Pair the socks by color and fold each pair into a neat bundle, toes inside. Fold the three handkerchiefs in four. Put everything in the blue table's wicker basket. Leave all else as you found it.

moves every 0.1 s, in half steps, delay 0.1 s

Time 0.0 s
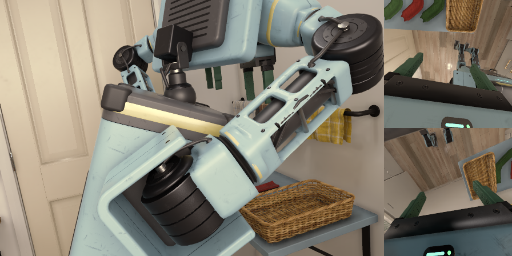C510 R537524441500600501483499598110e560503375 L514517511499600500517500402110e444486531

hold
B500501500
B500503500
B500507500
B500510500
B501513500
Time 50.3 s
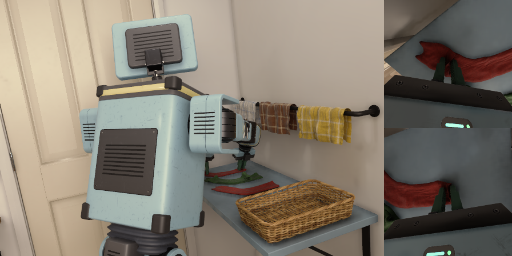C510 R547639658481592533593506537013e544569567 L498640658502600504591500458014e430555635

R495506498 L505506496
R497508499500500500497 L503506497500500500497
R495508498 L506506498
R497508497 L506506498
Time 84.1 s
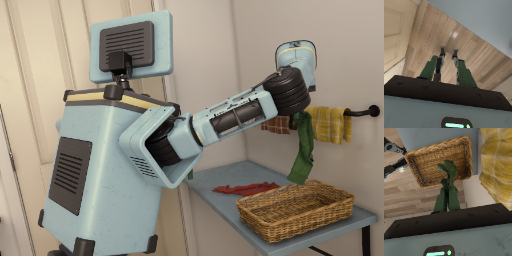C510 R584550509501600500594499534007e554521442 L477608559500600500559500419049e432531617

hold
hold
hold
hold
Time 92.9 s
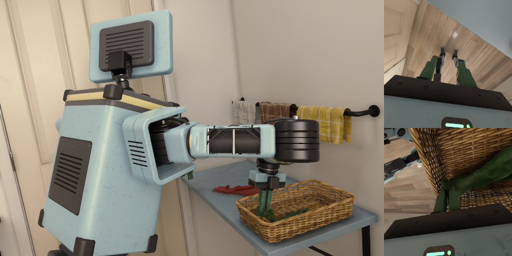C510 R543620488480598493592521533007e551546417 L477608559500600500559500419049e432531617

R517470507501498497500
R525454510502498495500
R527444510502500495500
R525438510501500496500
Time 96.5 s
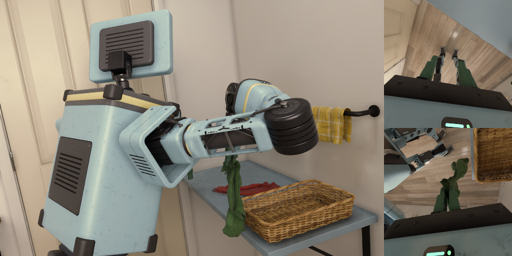C510 R518579480471595489589531533007e547537411 L477608559500600500559500419049e432531617

R503564501494500515500
R503562503494500515500
R506560504496500514500
R511560507496500512500e509508514
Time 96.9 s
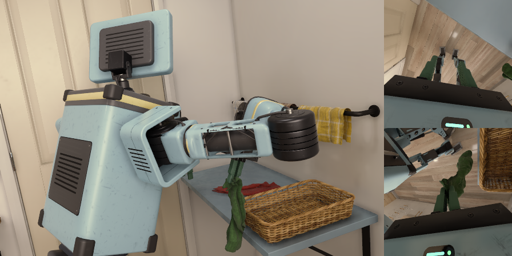C510 R519593481460591485585542531007e548542412 L477608559500600500559500419049e432531617

R518558509497500510500
R522552509498500507500
R522546509498500505500
R520536508498500505500
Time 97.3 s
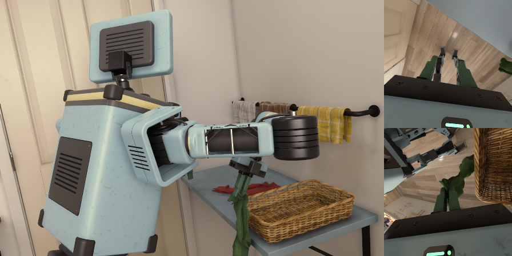C510 R523605483455588483582548530007e550544416 L477608559500600500559500419049e432531617

R515524507
R508512504
hold
hold
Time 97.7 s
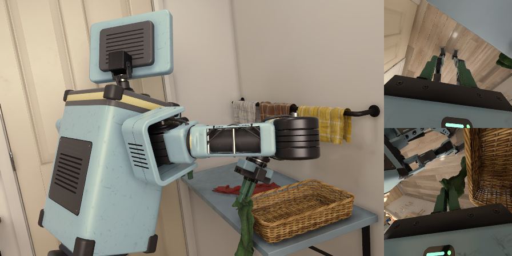C510 R525608484454587482582549530007e551545418 L477608559500600500559500419049e432531617

hold
hold
hold
hold
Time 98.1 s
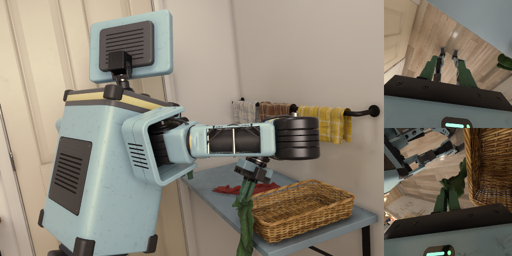C510 R525608484454587483582549530007e551545418 L477608559500600500559500419049e432531617

hold
hold
hold
hold
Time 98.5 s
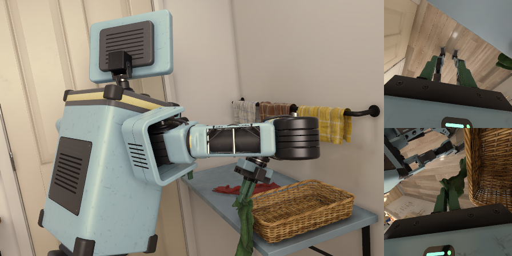C510 R525608484454587483582549530007e551545418 L477608559500600500559500419049e432531617

hold
hold
hold
hold
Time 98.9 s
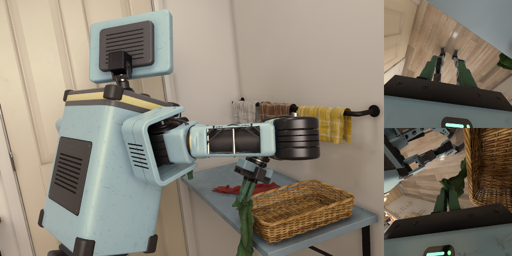C510 R525608484454587483582549530007e551545418 L477608559500600500559500419049e432531617

hold
hold
hold
hold
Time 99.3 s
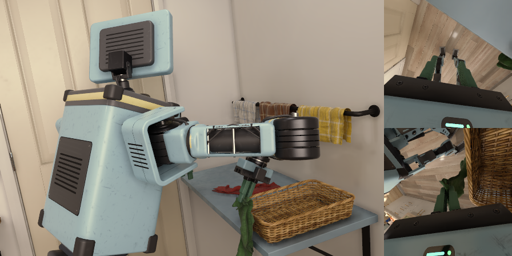C510 R525608484454587483582549530007e551545418 L477608559500600500559500419049e432531617

hold
hold
hold
hold
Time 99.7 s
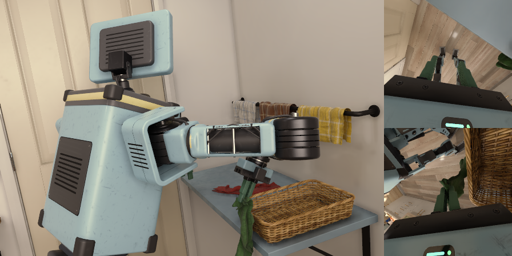C510 R525608484454587483582549530007e551545418 L477608559500600500559500419049e432531617

hold
hold
R508506504
R517510507
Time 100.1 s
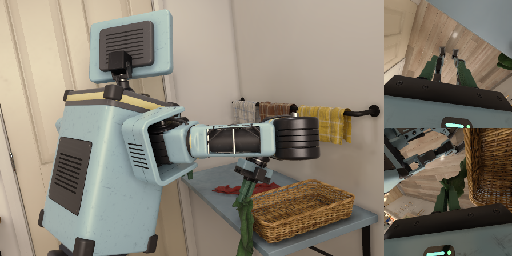C510 R526609484454587483582549530007e551545418 L477608559500600500559500419049e432531617

R529516511
R536520513501502497500
R537520515
R537516515501500497500
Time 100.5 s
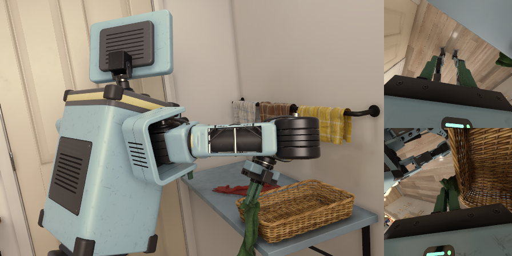C510 R533612486455588483582548530007e552545421 L477608559500600500559500419049e432531617

R539514516502500495500
R541514515504500494500
R541512515504500492500e506496517
R543510515503500490500e506492517
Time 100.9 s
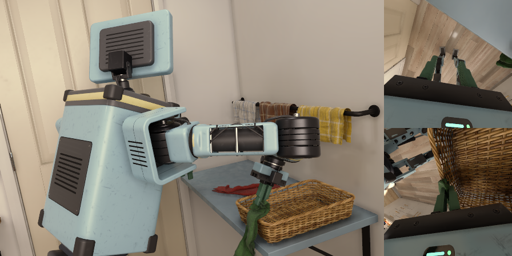C510 R542615490458590485584544531007e554546425 L477608559500600500559500419049e432531617

R543510515504500488500
R541510515504500488500
R544508517504500488500
R544508517504500488500
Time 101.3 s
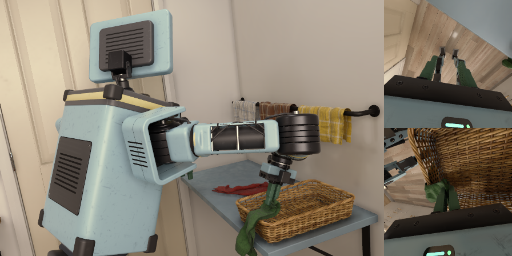C510 R551617493466593488588536532007e555545427 L477608559500600500559500419049e432531617

R544510517503500490500
R544508517503500490500
R544508517504500488500
R544508517506500487500
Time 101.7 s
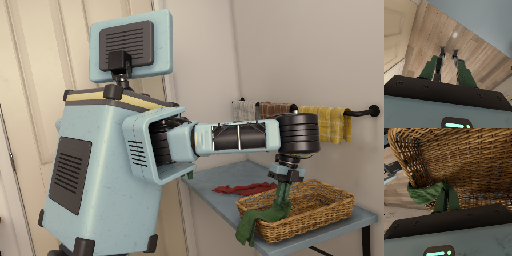C510 R561619497473596490590528533007e556545431 L477608559500600500559500419049e432531617

R543508515506500485500
R543508515506500485500
R544508517506500485500e504494511
R544510517506500485500e505494515
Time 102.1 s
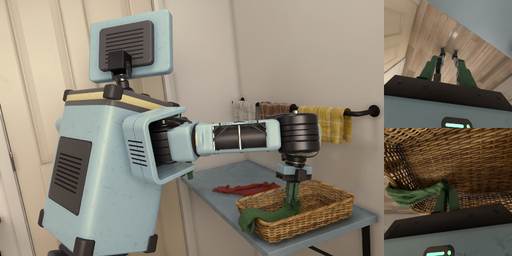C510 R571621500484598494593517534007e556545433 L477608559500600500559500419049e432531617

R546508516506500485500
R546506516506500485500
R541506515506500485500
R535506515504500486500
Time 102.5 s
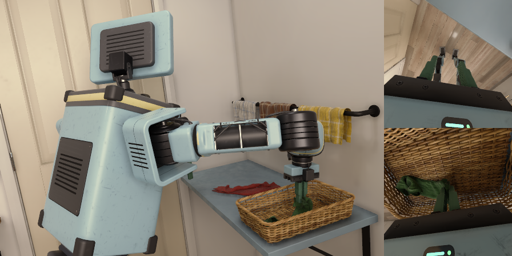C510 R580622504494600498594506534006e557545436 L477608559500600500559500419049e432532617

R527506510503500490500
R519504506502500493500
R511502502
R503500501501500497500
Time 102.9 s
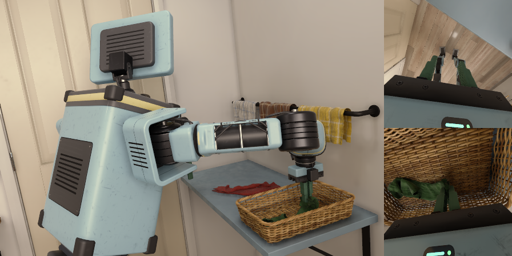C510 R585623505500600499594501534006e558546437 L477608559500600500559500419049e432532617

hold
R500500500
hold
R500498500
R497486499
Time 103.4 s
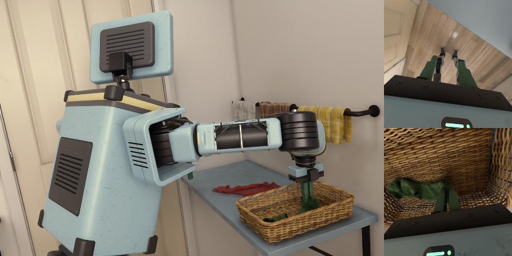C510 R585623505500600500594500534006e557546437 L477608559500600500559500419049e432532617

R493472498
R490460497
R488450496
R483448495
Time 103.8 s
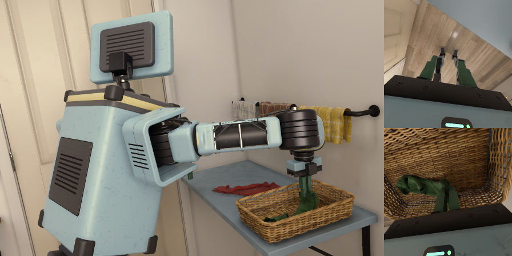C510 R583615505500600500594500534006e557543434 L477608559500600500559500419049e432532617

R483448493501500502500
R481450494e494480483
R479450495e494476487
R476452491e494480487
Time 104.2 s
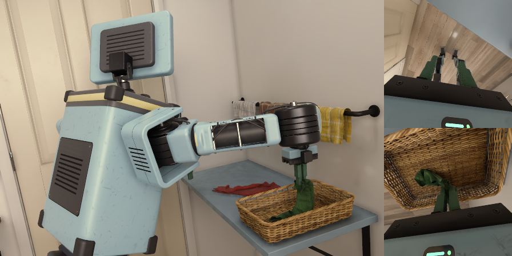C510 R578604503499600500594500534006e555539430 L477608559500600500559500419049e432531617

R476452491e493488481
R473458488498500501500e494496483
R471452491e493490481
R472454493
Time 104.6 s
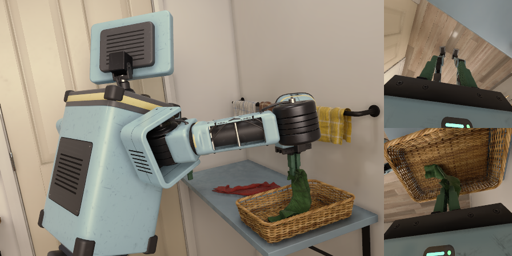C510 R573593501500600501594500534006e554536426 L477607559500600500559500419049e432531617

R471468491
R479468495
R485482494
R492492496
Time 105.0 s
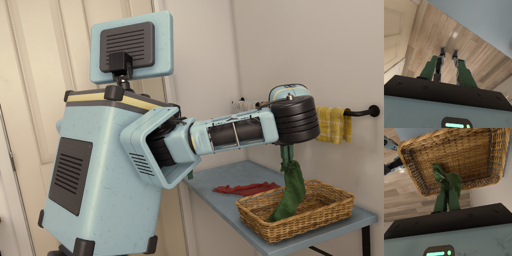C510 R568587500500600500594500534006e553535424 L477608559500600500559500419049e432532617

R497496499
hold
hold
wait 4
R508506504
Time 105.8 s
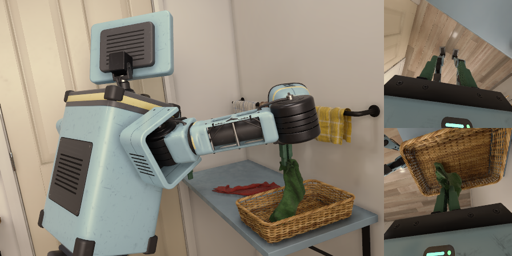C510 R567586500499600500594500534006e553535424 L477608559500600500559500419049e432532617

R518512509
R528518514
R533520516
R536522517
